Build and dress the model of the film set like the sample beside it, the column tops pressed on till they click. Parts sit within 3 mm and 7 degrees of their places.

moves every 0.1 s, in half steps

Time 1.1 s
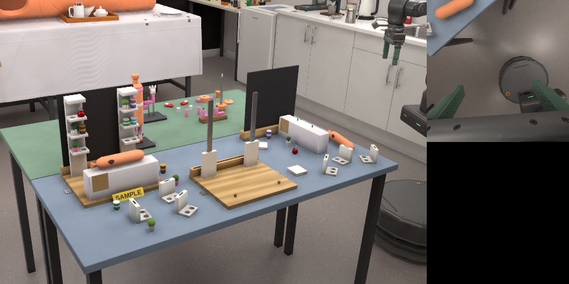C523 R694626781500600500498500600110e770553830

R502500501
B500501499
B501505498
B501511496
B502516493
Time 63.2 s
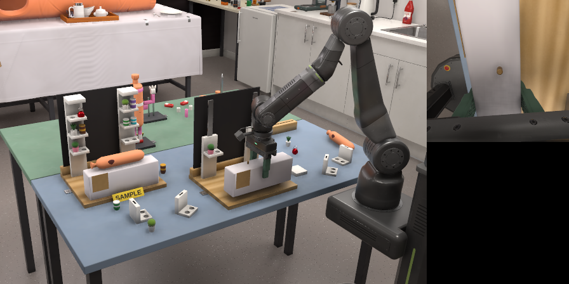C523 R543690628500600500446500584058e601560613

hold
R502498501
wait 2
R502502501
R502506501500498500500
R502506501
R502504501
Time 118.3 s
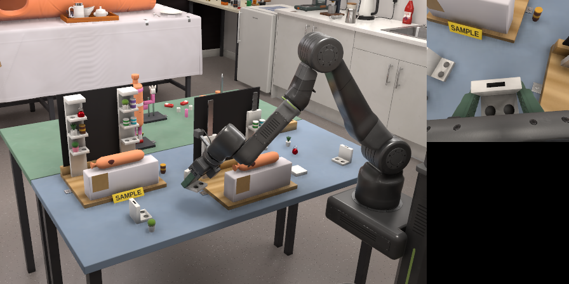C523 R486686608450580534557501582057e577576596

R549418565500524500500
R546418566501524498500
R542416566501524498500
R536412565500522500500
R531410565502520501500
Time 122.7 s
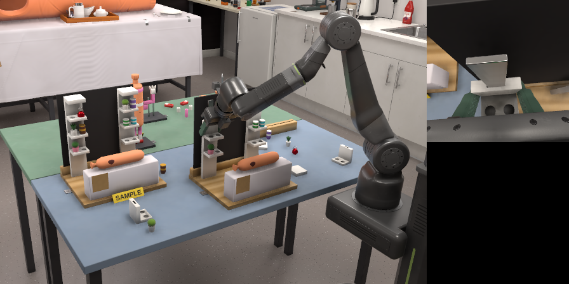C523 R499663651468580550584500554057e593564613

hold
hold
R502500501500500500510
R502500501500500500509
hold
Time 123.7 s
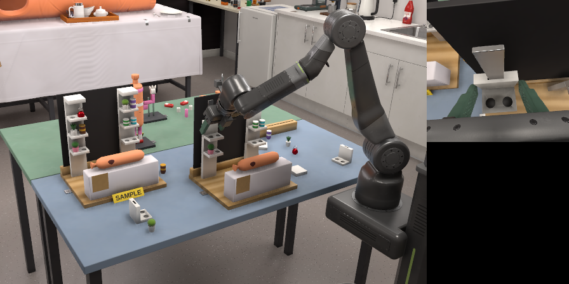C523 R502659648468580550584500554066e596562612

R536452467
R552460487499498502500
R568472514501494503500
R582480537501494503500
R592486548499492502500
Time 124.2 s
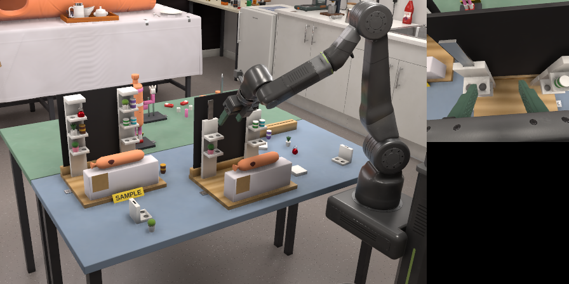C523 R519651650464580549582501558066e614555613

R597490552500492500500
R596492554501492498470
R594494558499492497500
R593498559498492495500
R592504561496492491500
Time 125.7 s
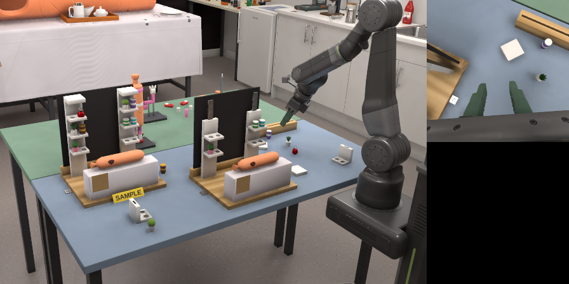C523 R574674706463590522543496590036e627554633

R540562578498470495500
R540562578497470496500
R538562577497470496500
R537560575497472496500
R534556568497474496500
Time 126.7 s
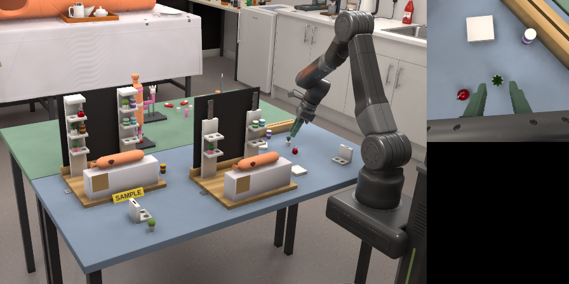C523 R587696733462592504508499600036e619570671

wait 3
R499500497
hold
hold
R498500499
R496508500
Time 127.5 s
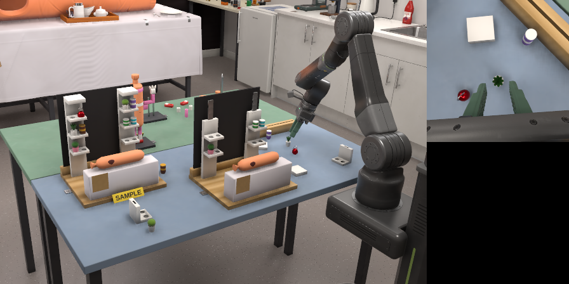C523 R586696733462592504508499600036e619570671

R494520499
R491534500
R491540500
R491536500
R494526499
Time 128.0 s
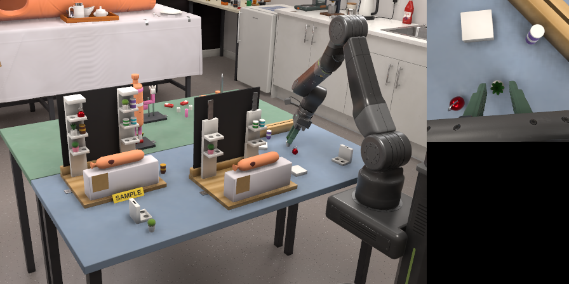C523 R584705734462592504508499600036e615575677

R496512498
hold
hold
R501500498500500500482
hold
hold
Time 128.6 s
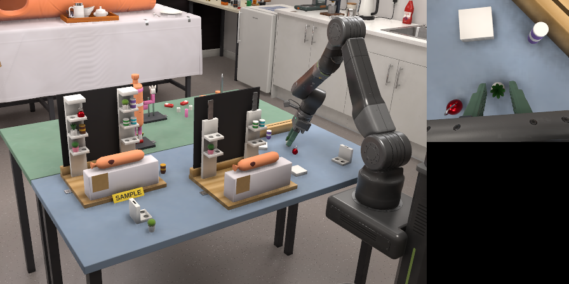C523 R583707733462592504508499600036e615576678

hold
hold
hold
hold
R498498499500500500496
hold
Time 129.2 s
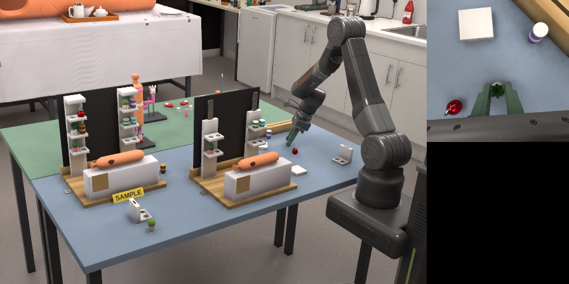C523 R583707734462592504508500600021e615576678

hold
hold
R501482498
R500462496500502500500
R493446480501508498500
R482438461501514498500
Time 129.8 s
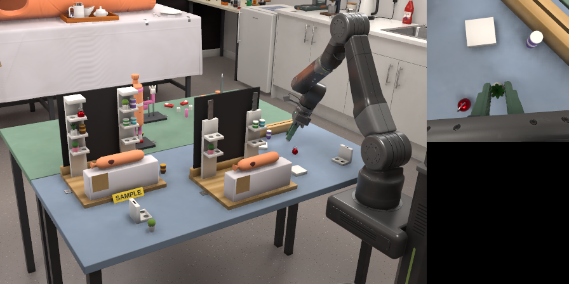C523 R582698731463593505512499599021e616572672

R473434440498520499500
R469434427496526498500
R468434421496528498500
R466434420498528499500
R465434422498528499500
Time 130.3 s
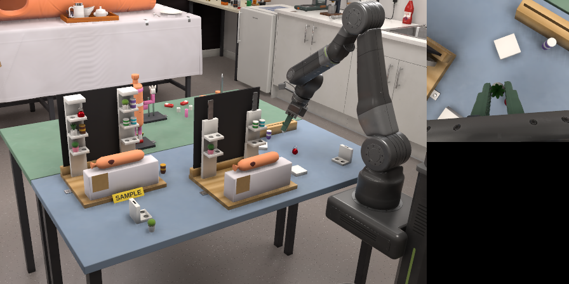C523 R574681711466593513536500593021e619559648

R465434422498528499500
R465434422497528501500
R465434422497528501500
R465436422497526501500
R464436419497526501500
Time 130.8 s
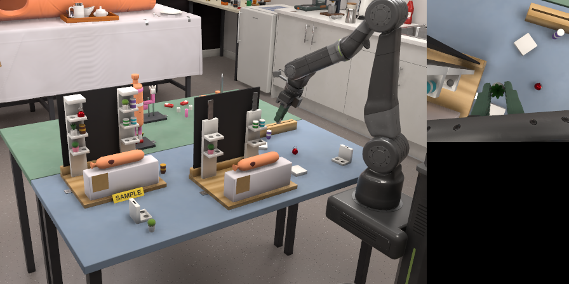C523 R564663691471594519558501582021e629553626

R463438421499524502500
R462440423499522502500
R464448433501516503500
R463458442504512502500
R452472447504508502500
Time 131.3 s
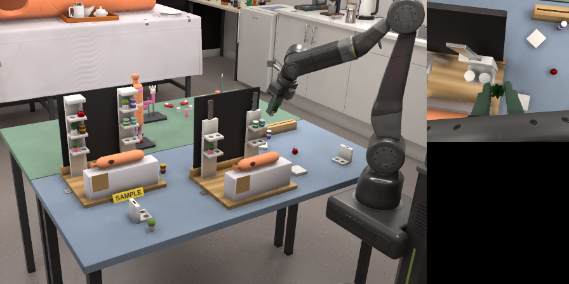C523 R554649672473593526570500571021e640551616

R437484448504506502500
R421496448504506502500
R410504447502508501500
R405508449500510500500
R406510451499512502500
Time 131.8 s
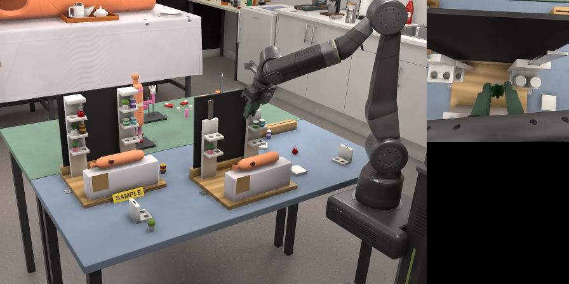C523 R531649658475592530576499565021e626553617

R406512451499512502500
R408512452499512502500
R407514454499512502500
R411514459499510502500
R428514466500508500500
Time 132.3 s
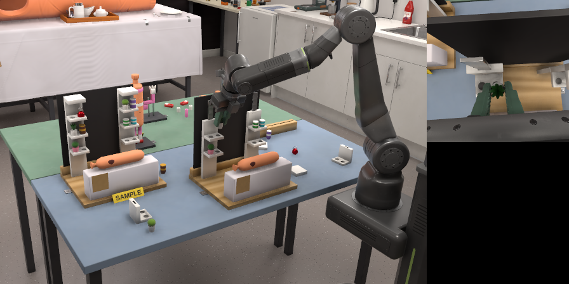C523 R506653645478592532582499557021e603559614

R450514475500508500500
R473520488
R489524494
R498516499499500502500
hold
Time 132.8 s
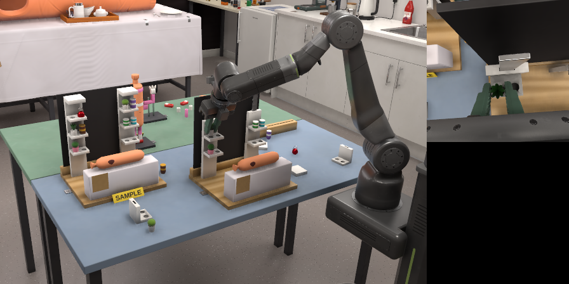C523 R501658642479592533584500554021e594563612

hold
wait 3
R504498502
hold
R504500502
hold
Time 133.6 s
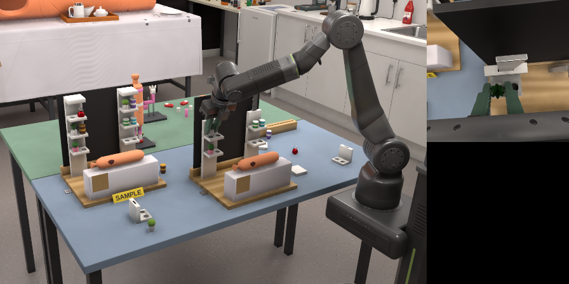C523 R501658643479592533584500554021e595563613

hold
R503498499
R504502497
R504504497
R501506498
R501506498
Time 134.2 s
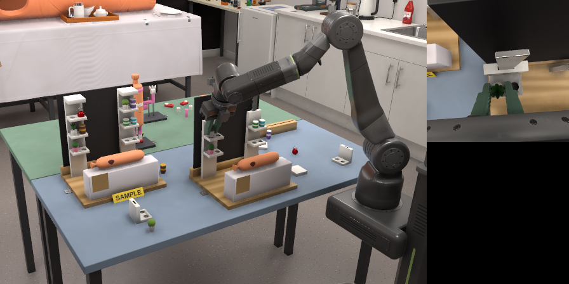C523 R501659642479592533584500554021e594563612

R503506499
R503504499
R502506501
R502506501
R502504501
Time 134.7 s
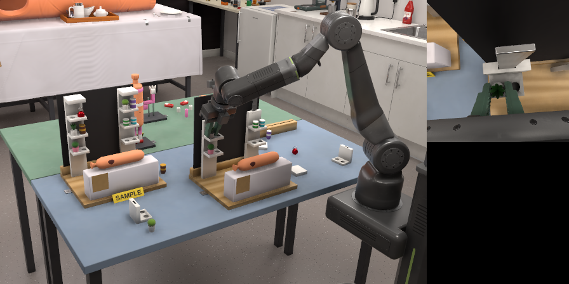C523 R501661642479592533584500554021e593563612

hold
hold
R503500499500500500510
R503500499500500500506
hold
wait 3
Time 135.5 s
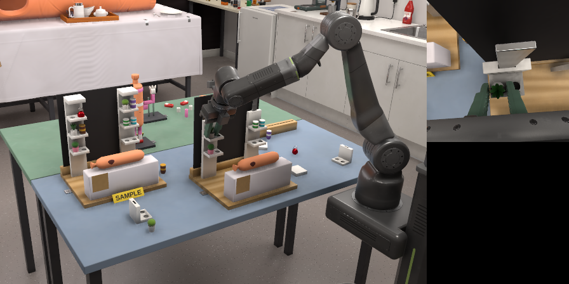C523 R501662642479592533584500554027e593564612

R505490498
R509474491
R509456482498500499500
R507442474497498496500
R493436467495494493500
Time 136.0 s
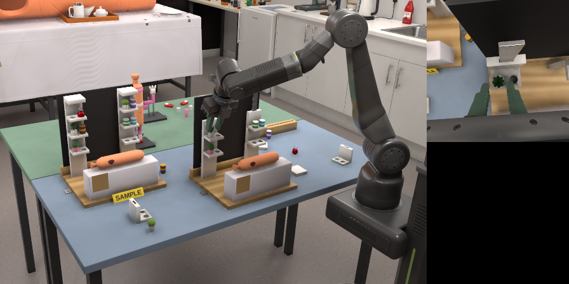C523 R502653639480593532584499555027e598561611

R468436458491488488500
R448452454491484484500
R442480455494480486500
R447516464499476493508
R456554476504476502500
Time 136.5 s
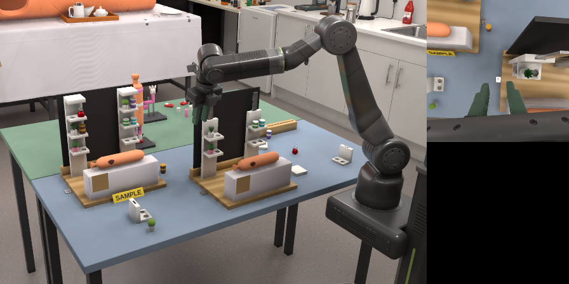C523 R490645627486596524574494567027e588567608

R462580495506482506500
R461590518506492510500
R458588536507500513500
R458584548507506513500
R456578556507510513500
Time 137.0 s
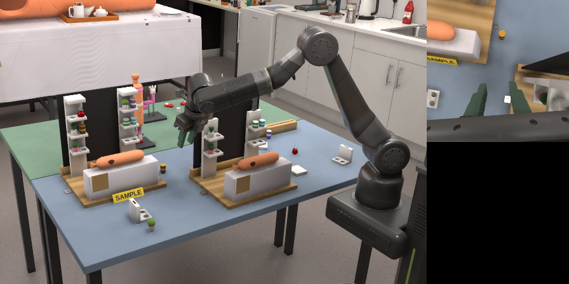C523 R478668632477593529570495571035e575575608

R455576562507512513500
R456574565506514510500
R457570568506516510500
R458566566508516511500
R460562565508516511500
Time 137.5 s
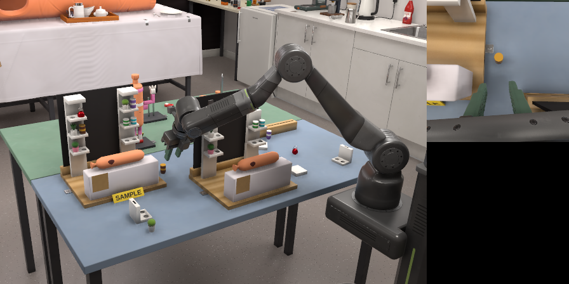C523 R466688650473589538579498561035e560590614

R467552557504514509500
R476538544503512506500
R487520525
R495506509
R502498501501500503500
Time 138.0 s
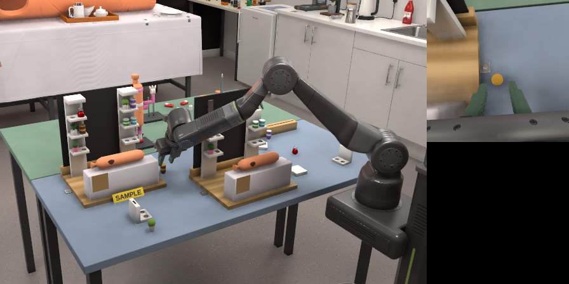C523 R460698659473586542584500555035e553600618

hold
hold
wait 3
R501496498
hold
hold
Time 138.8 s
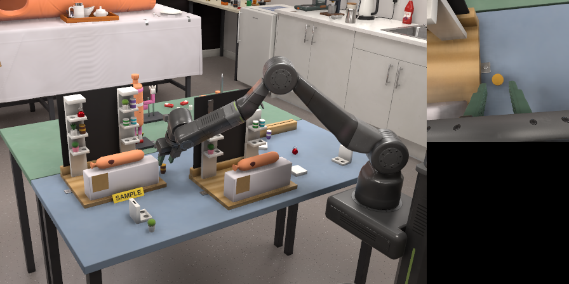C523 R460697659472586543584500555035e553600618

hold
R500514504
R495532509
R493540512
R494534511
R498518508
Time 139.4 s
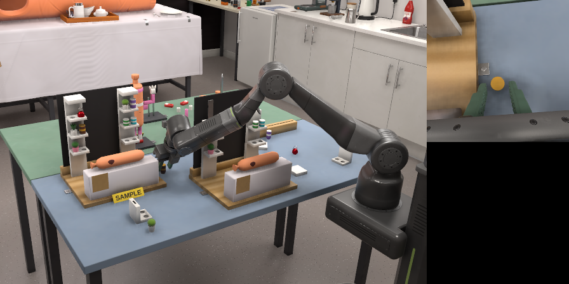C523 R458705661472586543584500555035e550605619

R501506503
hold
R503498499500500500482
hold
hold
hold
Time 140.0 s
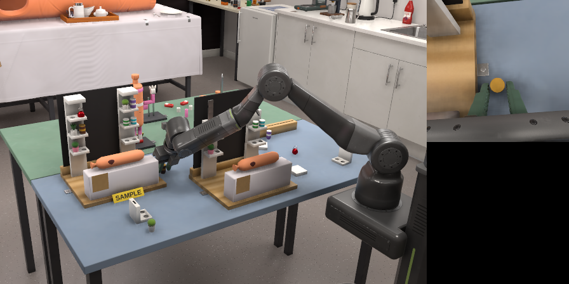C523 R458706662472586543584500555021e549606620

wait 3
R503498499500500500496
hold
hold
R503480499
R505462496
R514448483501500498500
R528446465
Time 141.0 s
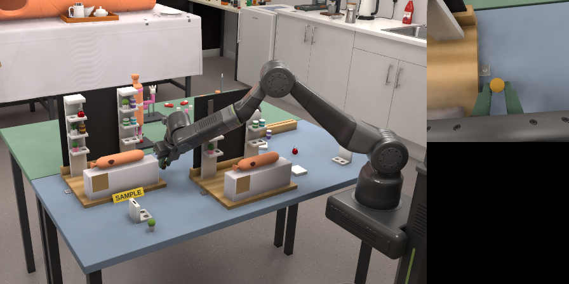C523 R459700660473586543584499555020e552602619

R541444445500498496500
R554446434499496493500
R560446428499496493500
R561446429500496496500
R563448429500494496500
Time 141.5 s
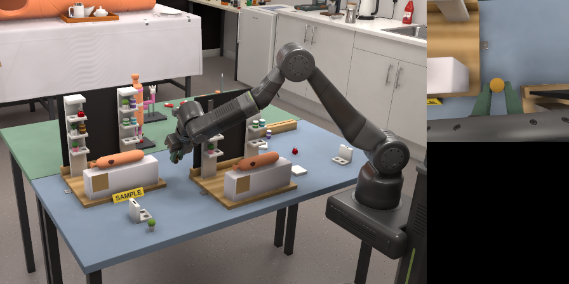C523 R472686643475587542582496557020e564586610

R566448433500492496500
R569448435500492496500
R572448439500490496500
R575450445499486497500
R579450454498482499500
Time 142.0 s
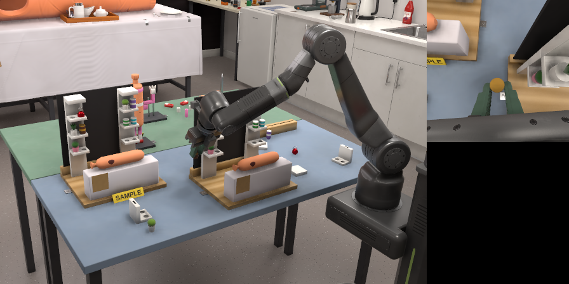C523 R491672626474588540576493565020e583570604

R584454470497476501500
R585460489497472505500
R574466510497468505500
R558470527497466505500
R537472541497464505500
